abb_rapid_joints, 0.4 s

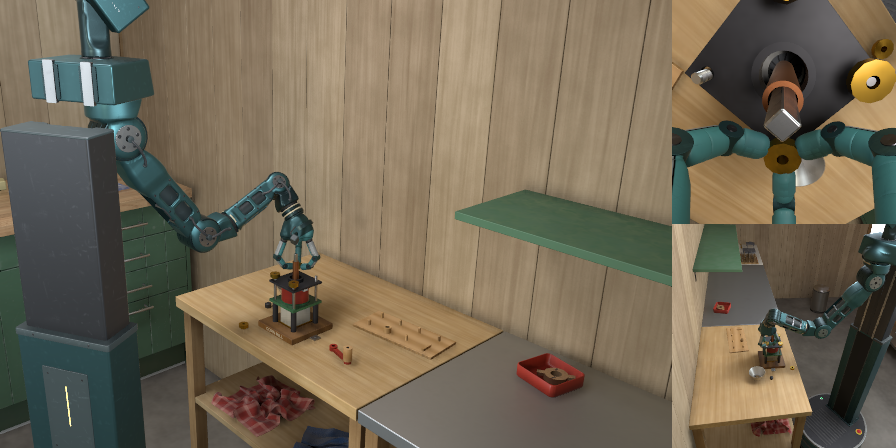R joints 29 30 86 -39 -99 -118, 456 -292 1007, 0 -1 -100, 23 97 -1, 22, tips 0 -21 136, 16 9 136, -16 9 136. Torso joints 802. Base. Camera -1236 -938 1766, 90 28 -33, 31 -95 2
MoveAbsJ [29.4,29.6,85.6,-39.2,-99.3,-118.3], vmax, fine, tool0;
g_MoveTo 22.1;
Set_thumb [0.0,-21.3,135.5];
Set_index [16.2,9.4,135.7];
Set_middle [-15.6,9.0,135.6];
Set_torso [802.2];
Set_base [0.0,0.0,0.0];

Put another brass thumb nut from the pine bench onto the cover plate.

MoveAbsJ [29.4,29.3,84.9,-39.1,-98.4,-117.6], vmax, fine, tool0;
g_MoveTo 19.1;
Set_index [15.8,8.9,135.3];
Set_middle [-15.3,8.6,135.4];
Set_base [-0.3,0.0,0.0];
